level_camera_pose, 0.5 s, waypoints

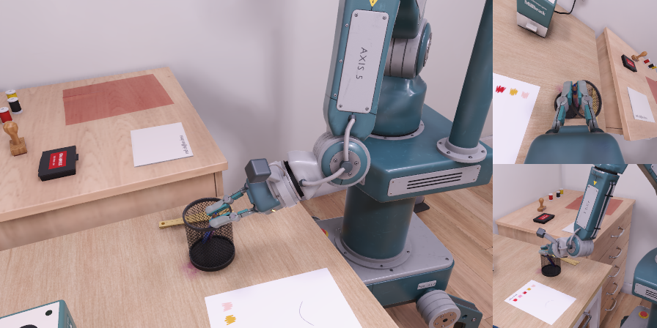R -62 374 449, -90 42 -9, -33 -56 76, 7. Camera 506, -2 53 84, 100 4 0
R485593362410542491467444576007

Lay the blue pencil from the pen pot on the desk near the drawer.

R485589361410542492467443575004
